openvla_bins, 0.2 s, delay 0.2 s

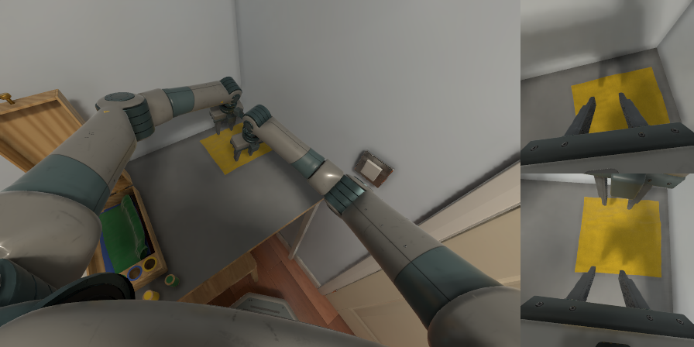R -72 -77 826, -24 33 91, 85 -38 36, 56. L -169 -208 923, -23 32 92, 86 -38 35, 56. Base. Head 10 52. Camera 675, 0 -61 -79

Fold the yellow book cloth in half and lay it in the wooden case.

129 126 141 129 128 125 111 127 127 140 129 127 125 111 128 128 128 128 128
